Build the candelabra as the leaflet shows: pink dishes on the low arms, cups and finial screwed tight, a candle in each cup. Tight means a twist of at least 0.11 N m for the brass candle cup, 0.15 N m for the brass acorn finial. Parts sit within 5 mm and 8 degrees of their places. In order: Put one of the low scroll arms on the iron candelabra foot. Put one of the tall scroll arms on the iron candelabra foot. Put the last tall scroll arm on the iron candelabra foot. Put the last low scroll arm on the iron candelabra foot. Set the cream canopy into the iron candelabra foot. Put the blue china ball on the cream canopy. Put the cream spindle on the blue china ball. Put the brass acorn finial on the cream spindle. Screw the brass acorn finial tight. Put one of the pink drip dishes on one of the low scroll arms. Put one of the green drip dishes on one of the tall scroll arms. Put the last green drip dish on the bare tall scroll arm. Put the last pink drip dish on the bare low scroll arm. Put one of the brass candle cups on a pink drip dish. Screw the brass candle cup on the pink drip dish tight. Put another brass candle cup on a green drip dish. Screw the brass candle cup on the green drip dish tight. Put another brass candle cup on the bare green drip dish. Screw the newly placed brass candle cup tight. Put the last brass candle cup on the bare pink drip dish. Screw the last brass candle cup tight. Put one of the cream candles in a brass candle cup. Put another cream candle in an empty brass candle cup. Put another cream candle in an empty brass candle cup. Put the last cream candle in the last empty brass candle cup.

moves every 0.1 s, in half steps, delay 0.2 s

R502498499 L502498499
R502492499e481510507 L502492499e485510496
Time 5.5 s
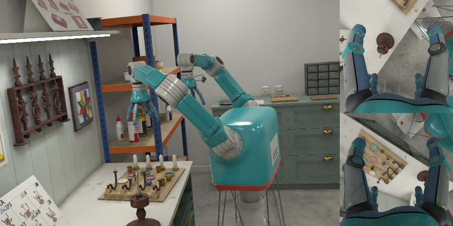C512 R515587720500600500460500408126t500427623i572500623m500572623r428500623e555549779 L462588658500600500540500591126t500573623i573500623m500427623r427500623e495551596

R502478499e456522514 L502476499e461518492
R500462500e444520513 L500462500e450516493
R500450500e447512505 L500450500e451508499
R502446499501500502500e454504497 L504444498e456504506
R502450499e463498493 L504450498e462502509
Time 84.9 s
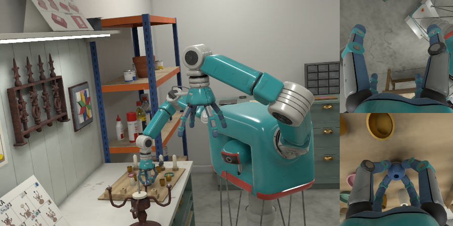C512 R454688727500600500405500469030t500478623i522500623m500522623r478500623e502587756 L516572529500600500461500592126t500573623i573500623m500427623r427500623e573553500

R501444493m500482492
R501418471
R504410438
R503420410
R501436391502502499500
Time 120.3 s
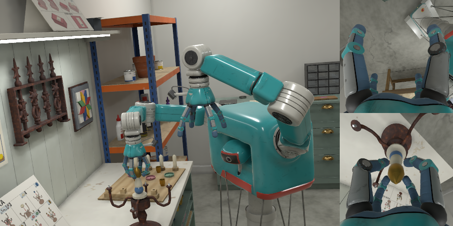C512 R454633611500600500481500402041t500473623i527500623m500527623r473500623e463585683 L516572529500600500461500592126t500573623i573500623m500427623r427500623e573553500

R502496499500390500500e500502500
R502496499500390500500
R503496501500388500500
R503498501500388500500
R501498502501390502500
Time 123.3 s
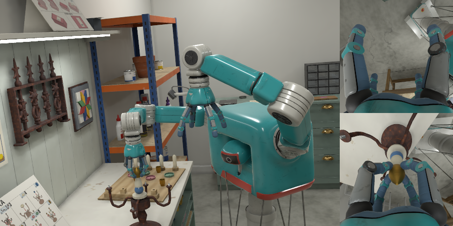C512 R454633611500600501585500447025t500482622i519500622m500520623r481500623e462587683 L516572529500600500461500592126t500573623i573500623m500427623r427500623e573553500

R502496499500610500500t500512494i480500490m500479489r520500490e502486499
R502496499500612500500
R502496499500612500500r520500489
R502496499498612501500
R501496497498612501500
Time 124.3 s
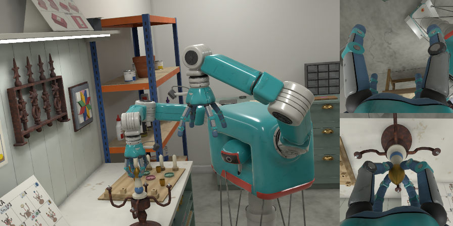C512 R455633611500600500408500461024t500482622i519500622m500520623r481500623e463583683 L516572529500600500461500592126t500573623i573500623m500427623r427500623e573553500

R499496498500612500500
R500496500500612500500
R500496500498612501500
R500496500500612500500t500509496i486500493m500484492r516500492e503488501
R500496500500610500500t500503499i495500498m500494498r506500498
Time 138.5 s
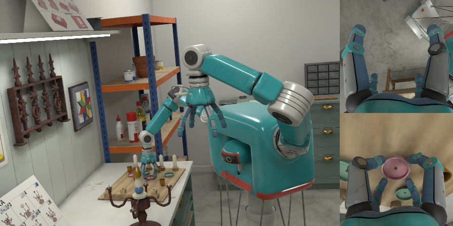C512 R455689750500600500422500562053t500467623i533500623m500534623r466500623e506583758 L516572529500600500461500592126t500573623i573500623m500427623r427500623e573553500

R500498500t500512496i482500494m500481494r518500494
hold
Rm500483494r517500494
R500494500
R500472500
R501444497
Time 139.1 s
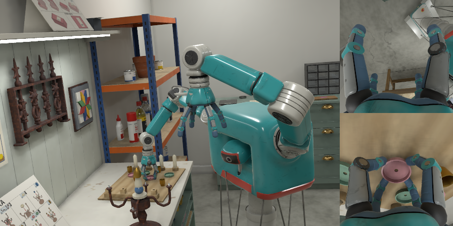C512 R455690750500600500422500562050t500468622i531500623m500532623r468500623e505583758 L516572529500600500461500592126t500573623i573500623m500427623r427500623e573553500

R502412490500498500500
R502390481500496500500
R501384464500494500500e547464506
R500388445500494500500
R498402421500494500500
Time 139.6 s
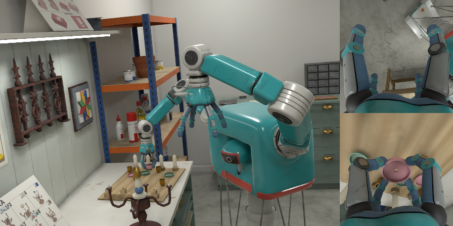C512 R455666746500600500420500560050t500468622i531500623m500532623r468500623e515573759 L516572529500600500461500592126t500573623i573500623m500427623r427500623e573553500

R497418406500494500500
R496434393500494500500
R496448385499494498500
R496458380499492498500
R495462378500492500500
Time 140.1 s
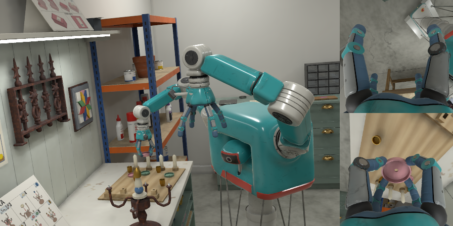C512 R454645719500600500417500555050t500468622i531500623m500532623r468500623e513573758 L516572529500600500461500592126t500573623i573500623m500427623r427500623e573553500

R495462378500494500500
R497462377500494500500
R495462378498492501500e415514443
R496462380498492501500
R496460380500492500500
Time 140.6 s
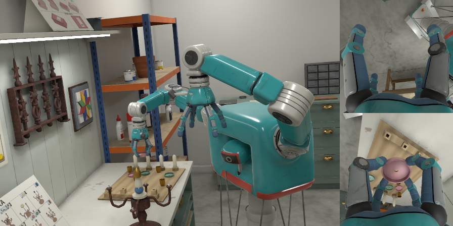C512 R452636686500600500413500549050t500468622i531500623m500532623r468500623e491579747 L516572529500600500461500592126t500573623i573500623m500427623r427500623e573553500

R495462378499492498500
R495462378498492501500
R497462377498492501500
R497460377500492500500e451486388
R496460380500492500500
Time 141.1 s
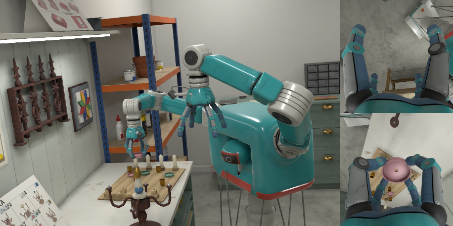C512 R451626652500600500410500543050t500468622i531500623m500532623r468500623e471580722 L516572529500600500461500592126t500573623i573500623m500427623r427500623e573553500

R495462378498494501500
R495464378498494501500
R497468377500492500500
R496478376500492500500
R496498376498494501500
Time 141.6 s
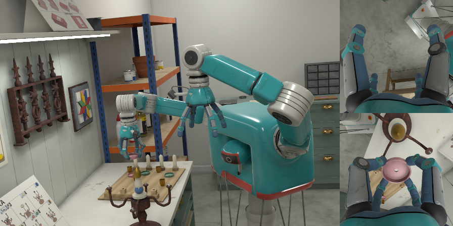C512 R449616618500600500407500537050t500468622i531500623m500532623r468500623e464576688 L516572529500600500461500592126t500573623i573500623m500427623r427500623e573553500

R497522382498494501500
R496556400498494501500
R496586422499494503500e517542423
R496604451499494503500e508550452
R500604476498496501500e499552480
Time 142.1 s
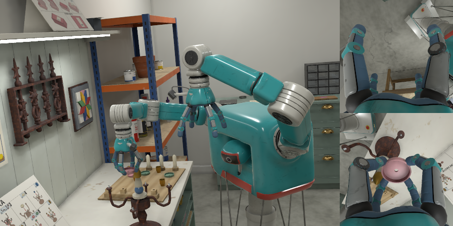C512 R449624591500600500405500532050t500468622i531500623m500532623r468500623e468579662 L516572529500600500461500592126t500573623i573500623m500427623r427500623e573553500

R500586491
R501556497498498501500
R503528501500498500500
hold
hold
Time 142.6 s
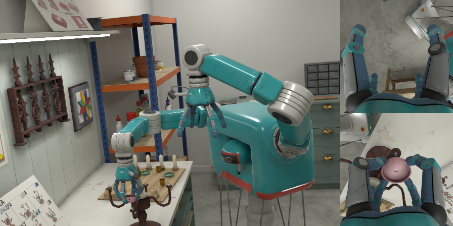C512 R448647586500600500404500528050t500468622i531500623m500532623r468500623e469592656 L516572529500600500461500592126t500573623i573500623m500427623r427500623e573553500

hold
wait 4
R504498500
R505500496
R505502493503500501500
R506502490504500500500
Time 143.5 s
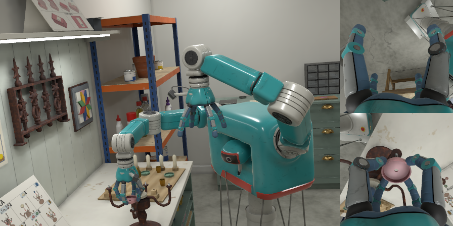C512 R448647586500600500404500528050t500468622i531500623m500532623r468500623e469592655 L516572529500600500461500592126t500573623i573500623m500427623r427500623e573553500

R506502490
R505502493502500499500
R505504493
R507504492
R505504493
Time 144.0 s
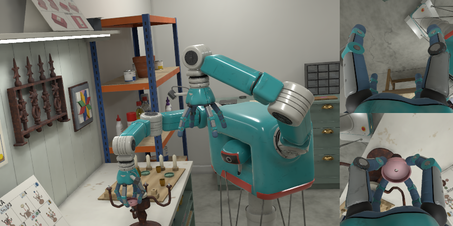C512 R450649583501600503404500528050t500468622i531500623m500532623r468500623e471593651 L516572529500600500461500592126t500573623i573500623m500427623r427500623e573553500

R505504493
R505504496
R504504498
R502504499
R503506501
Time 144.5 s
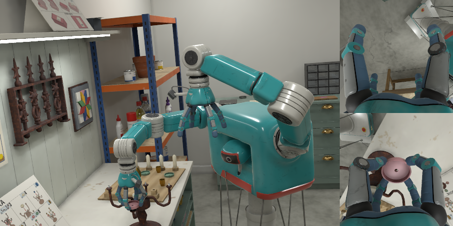C512 R451651581500600503404500528050t500468622i531500623m500532623r468500623e472594650 L516572529500600500461500592126t500573623i573500623m500427623r427500623e573553500

R501506502
R501508502
R503508501t500507498i488500496m499488496r512500496
Rt500502499i496500499m500496499r504500499
Rt500499500i501500500m500501500r499500500
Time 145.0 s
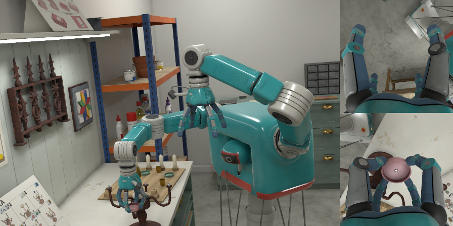C512 R451654581500600503404500528050t500468622i531500623m500532623r468500623e472596650 L516572529500600500461500592126t500573623i573500623m500427623r427500623e573553500

Rt500498500i502500500m500502500r498500500
Rt500497500i503500500m500503500r497500500
Rt500497500i503500500m500503500r497500500
hold
Ri503500500m500502500r497500500
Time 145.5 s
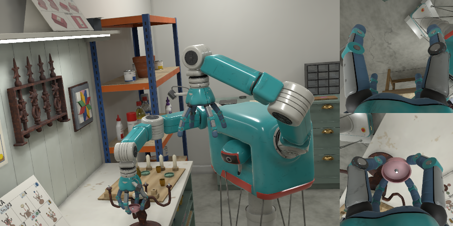C512 R451654581500600503404500528056t500465622i534500623m500535623r465500623e472596650 L516572529500600500461500592126t500573623i573500623m500427623r427500623e573553500

Rt500499500m500502500
Rt500498500
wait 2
R500492500t500498500i502500500m500502500r498500500
R501470502t500496500i504500500m500504500r496500500
R503442501t500497500
R503408505t500498500
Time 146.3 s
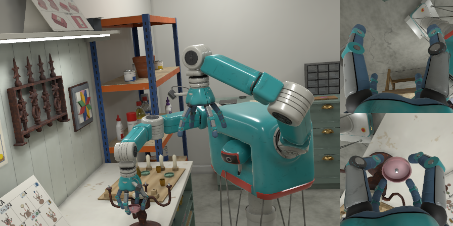C512 R451654581500600503404500528062t500462622i537500623m500538623r462500623e472596650 L516572529500600500461500592126t500573623i573500623m500427623r427500623e573553500

R502386514500498500500t500499500
R505376529t500499500e498430528
R505378547500498500500t500499501
R505396575
R505424599500498500500
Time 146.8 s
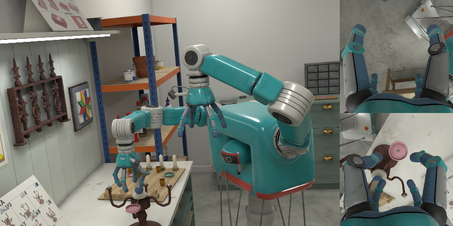C512 R451629584500600502404500528069t500459622i541500623m500541623r459500623e472583653 L516572529500600500461500592126t500573623i573500623m500427623r427500623e573553500

R506460619
R506490628500498500500e477494633
R507514630
R508532627
R508542623500498500500
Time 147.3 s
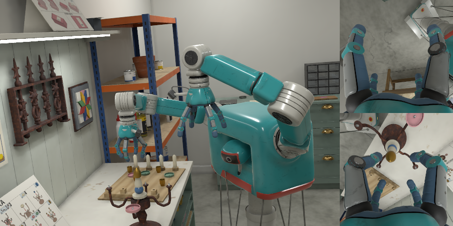C512 R452613615500600502403499526070t500458623i541500623m500541623r459500623e465575688 L516572529500600500461500592126t500573623i573500623m500427623r427500623e573553500

R505546622
R507548621500498500500
R507550621502498499500
R506550619502498499500
R506550619500498500500
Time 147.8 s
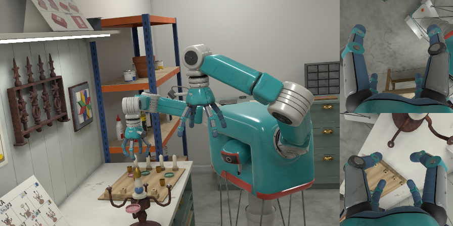C512 R453625645499600501403499525070t500458623i541500623m500541623r459500623e468580716 L516572529500600500461500592126t500573623i573500623m500427623r427500623e573553500

R506550619500496500500
R509550620
R510550619500498500500
R515550619
R521550618500498500500
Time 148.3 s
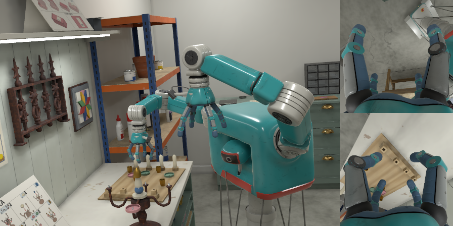C512 R454641681500600501402499522070t500458623i541500623m500541623r459500623e491581747 L516572529500600500461500592126t500573623i573500623m500427623r427500623e573553500

R527548616
R533548615500498500500
R538550612
R544550610500498500500e571470515
R550548609
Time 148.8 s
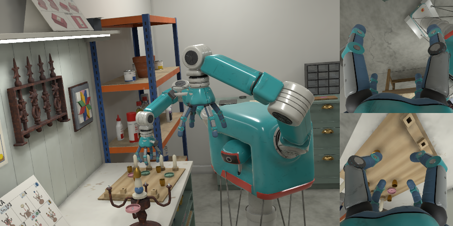C512 R461655713500600500402500520070t500458623i541500623m500541623r459500623e514572758 L516572529500600500461500592126t500573623i573500623m500427623r427500623e573553500

R552548608500498500500
R554548607
R553546601500498500500
R547546593
R533544564
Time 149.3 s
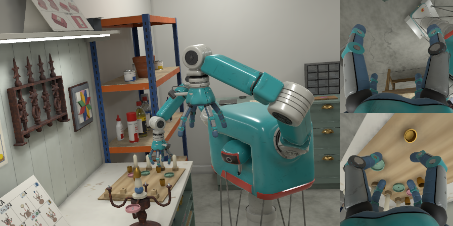C512 R473668740500600500402500519070t500458623i541500623m500541623r459500623e526567759 L516572529500600500461500592126t500573623i573500623m500427623r427500623e573553500

R517542532
R505526511
hold
hold
hold
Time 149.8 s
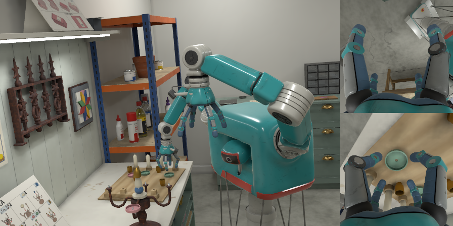C512 R481679755500600500402500518070t500458623i541500623m500541623r459500623e525567759 L516572529500600500461500592126t500573623i573500623m500427623r427500623e573553500

hold
hold
R500498500
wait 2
R500522500
R502542499t500504500i496500500m500496500r504500500
R500548500t500512500i488500500m500488500r512500500
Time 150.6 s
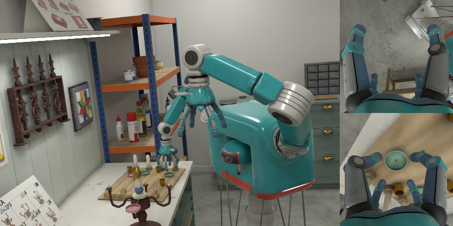C512 R481681755500600500402500518070t500458623i541500623m500541623r459500623e524568760 L516572529500600500461500592126t500573623i573500623m500427623r427500623e573553500

R500542500498500501500t500512500
R502524499t500504499i495500499m500495499r505500499
Rt500507497i489500497m500489497r511500497
R500500500t500511496i483500494m500482494r517500494
Rt500512497i482500495r518500495
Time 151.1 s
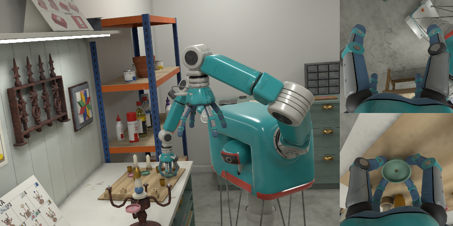C512 R481690755500600500402500518053t500467623i533500623m500534623r467500623e518573760 L516572529500600500461500592126t500573623i573500623m500427623r427500623e573553500

Rt500511497m500483495
Ri484500495
R500494500
R499472498
R497448488500498500500
R484442452
R468448415500496500500
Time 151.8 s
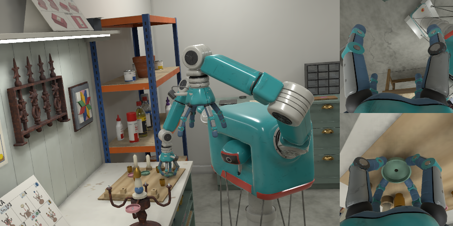C512 R480686754500600500402500518050t500468622i531500622m500532622r468500623e521570760 L516572529500600500461500592126t500573623i573500623m500427623r427500623e573553500

R456456395500494500500
R453460387500492500500
R452458386500492500500
R455458387500494500500
R458460385500494500500
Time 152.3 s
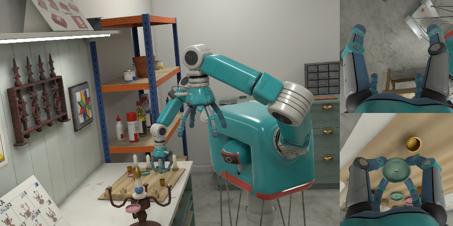C512 R471675732500600500401500514050t500468622i531500622m500532622r468500623e518571759 L516572529500600500461500592126t500573623i573500623m500427623r427500623e573553500

R462460383500492500500
R470458381500492500500e423532468
R480456379500492500500
R490454378498490501500
R501458377497492499500
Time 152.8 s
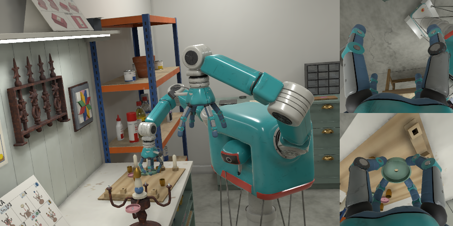C512 R460664700500600500400500507050t500468622i531500622m500532622r468500623e500581754 L516572529500600500461500592126t500573623i573500623m500427623r427500623e573553500

R511458379500492500500
R520456380500492500500
R532458381500492500500
R539458382500492500500e437496401
R540458383498492501500
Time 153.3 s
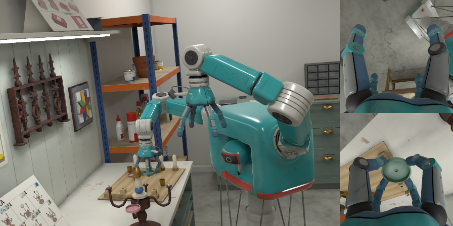C512 R461652667500600500400500499050t500468622i531500622m500532622r468500623e479586737 L516572529500600500461500592126t500573623i573500623m500427623r427500623e573553500

R540458383497492499500
R541458383499492498500
R542458384500492500500
R539460388498494501500
R538466398498496501500
